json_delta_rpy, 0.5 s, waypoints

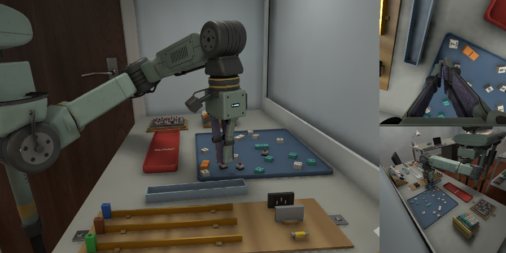R 667 -37 53, 1 0 -100, -33 94 0, 3. Base. Camera 561 -579 288, 5 96 -29, 100 -7 -6

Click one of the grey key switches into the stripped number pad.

{"arm": {"position": {"x": -32.2, "y": 88.3, "z": 28.0}, "rotation": {"roll": 0.0, "pitch": 0.2, "yaw": 31.7}, "grip": 0.00}, "base": {"forward": -0.2, "left": 0.0, "turn_left": 0.0}}
